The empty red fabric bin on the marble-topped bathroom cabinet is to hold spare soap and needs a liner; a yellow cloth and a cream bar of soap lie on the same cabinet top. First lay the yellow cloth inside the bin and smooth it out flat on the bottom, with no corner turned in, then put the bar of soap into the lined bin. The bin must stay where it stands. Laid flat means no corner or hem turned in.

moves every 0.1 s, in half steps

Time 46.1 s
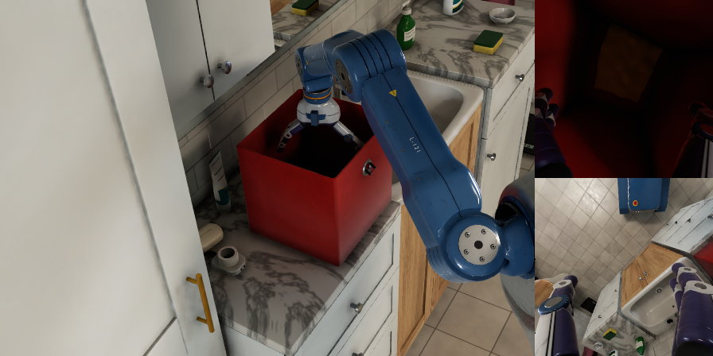C540 R641688566500600500402500481126t500425646i512574647m488574647e658615482 L503739561500600499597500476126t500595632i512405633m488406634e525642486

L506566501501462502500
L506566501501460502500
L506566501501460502500
L506566501501460502500i500499499
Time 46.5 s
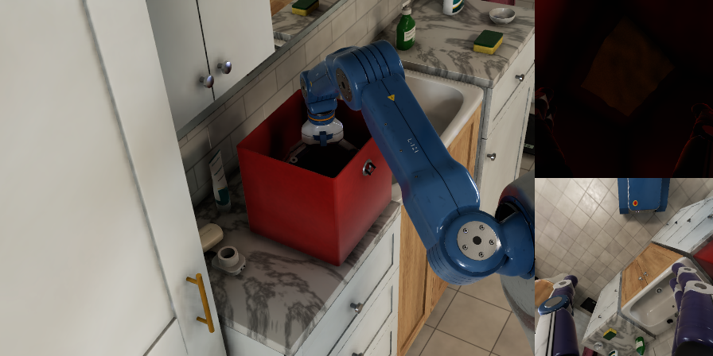C540 R641688566500600500402500481126t500425646i512574647m488574647e658615482 L504754563499600499600501505126t500597630i512406633m488404633e525649492

L506566501502462503500
L504568499502470503500
L503570498501478502500
L502570496500488500500
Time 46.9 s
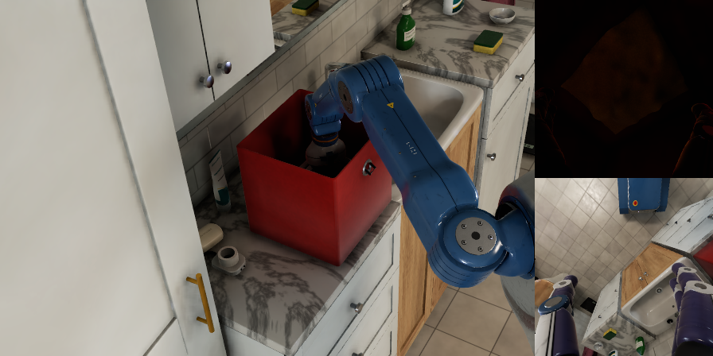C540 R641688566500600500402500481126t500425646i512574647m488574647e658615482 L505769564498600499597502526126t500597630i512406634m488404633e526659497

L501566494503494500500i500498499
L501554494503498500500
L500542493
L500522493
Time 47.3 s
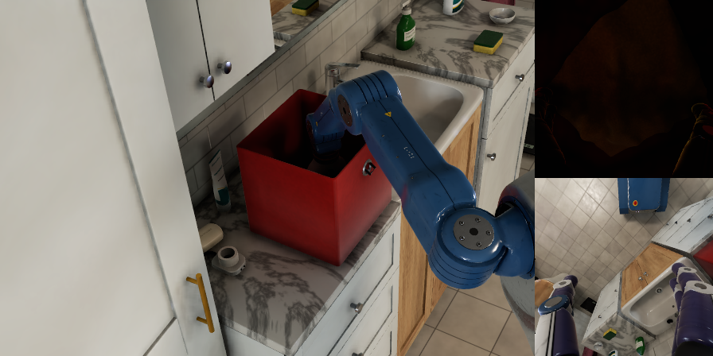C540 R641688566500600500402500481126t500425646i512574647m488574647e658615482 L505781564499600499596501527126t500597630i512404633m488404633e526668500

hold
hold
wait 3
L501500494
L500502493
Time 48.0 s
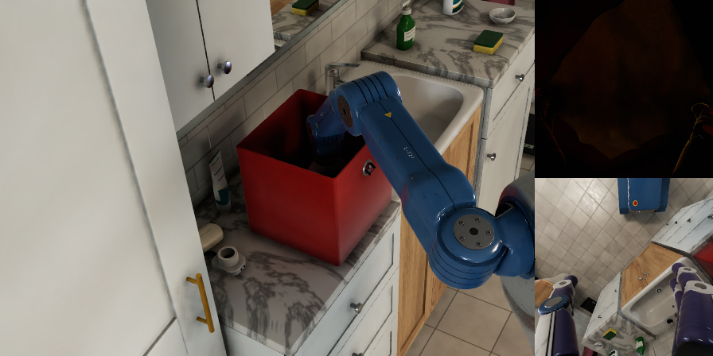C540 R641688566500600500402500481126t500425646i512574647m488574647e658615482 L505781564499600500596501527126t500597630i512404633m488404633e526669500

L500506493
L500506493
L500506493t500499501
hold
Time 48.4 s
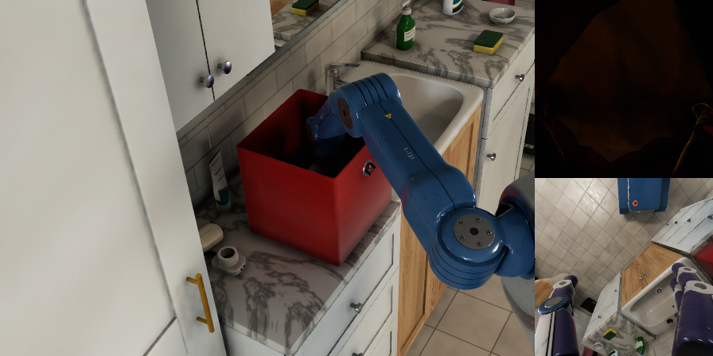C540 R641688566500600500402500481126t500425646i512574647m488574647e658615482 L505782564499600500596501527126t500597630i512404633m488404633e525669501

hold
hold
L500506493t500504496i500494496m500494496
L499510491i500493495m500493495
L497510490t500505495i500493495m500493495
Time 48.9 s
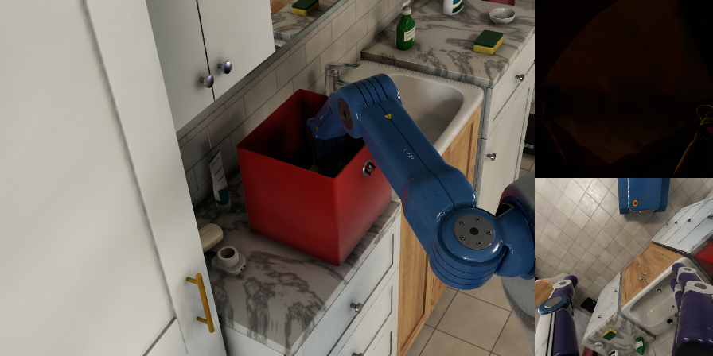C540 R641688566500600500402500481126t500425646i512574647m488574647e658615482 L505783564499600500596501527126t500601626i512400630m488399630e525670501

hold
Li500496497
Lt500501499m500501500
Lm500502501
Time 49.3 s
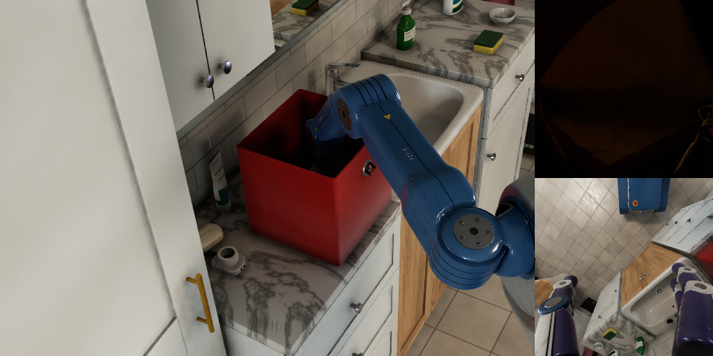C540 R641688566500600500402500481126t500425646i512574647m488574647e658615482 L505783563499600500596501527126t500602625i512395627m488397628e525670501

L500488493i500501501m500502501
L501470494i500503503
L498444494500498500500t500501500
L499418491t500500501
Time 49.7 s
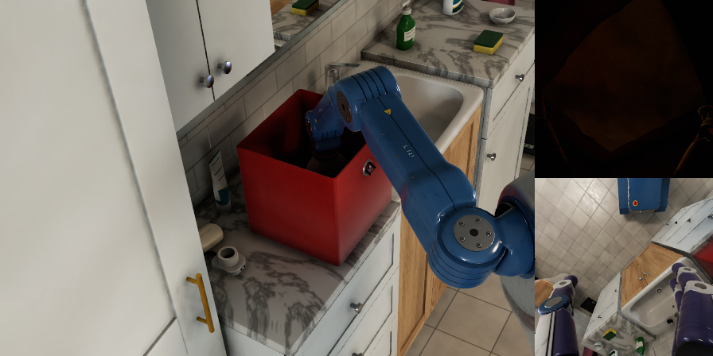C540 R641688566500600500402500481126t500425646i512574647m488574647e658615482 L505775563499600500596501527126t500602626i512398629m488401631e525665499

L496400488499494498500t500499501
L495394486500490500500i500501500
L492396486500488500500
L492394486500486500500
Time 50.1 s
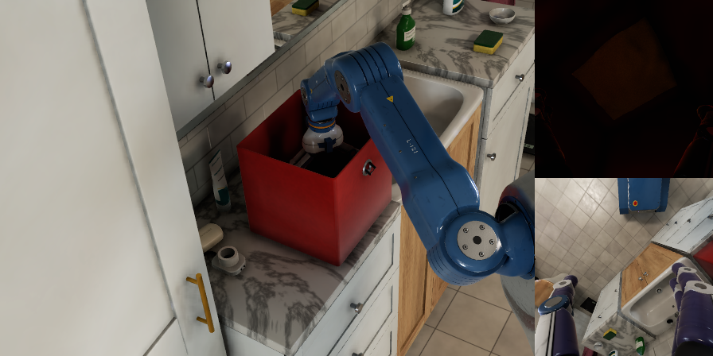C540 R641688566500600500402500481126t500425646i512574647m488574647e658615482 L504753562500600500594500534126t500601627i512399630m488401631e524650492

L491398484497486500500
L491394484497486500500
L493394483498486501500
L494394485498486501500
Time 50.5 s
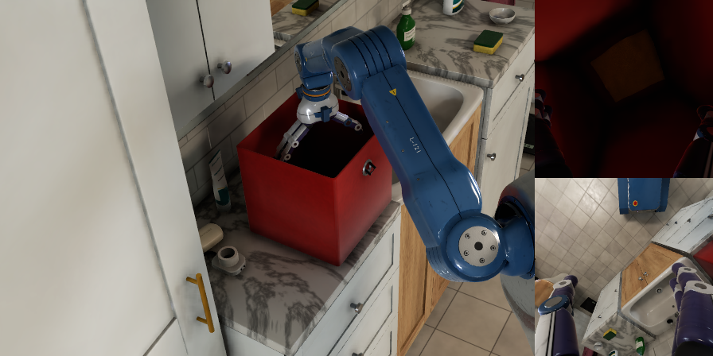C540 R641688566500600500402500481126t500425646i512574647m488574647e658615482 L502731559499600500590501543126t500601627i512399630m488401631e524639484

L494398485500486500500
L492404486500488500500
L494422487498490501500
L496442488497492500500
